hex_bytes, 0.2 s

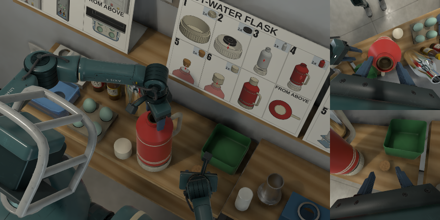R 146 1585 726, 6 80 60, 100 -2 -8, 57. L 8 1404 828, -1 100 1, -43 -1 90, 64. Base. Camera 1665, 2 85 52, 100 -3 0

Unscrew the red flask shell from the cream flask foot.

8008008008008008007AD7FF8008007F680E8246B3800800800
